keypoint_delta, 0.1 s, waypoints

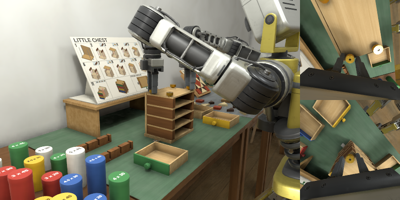R 165 186 1024, 0 100 0, 32 0 -95, 35. L 9 186 951, 0 100 0, 33 0 -94, 34. Base. Camera 383, 0 23 97, 100 0 0

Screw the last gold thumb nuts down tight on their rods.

R500500500510500467488500533 L500501500489499532511499468 B499500500
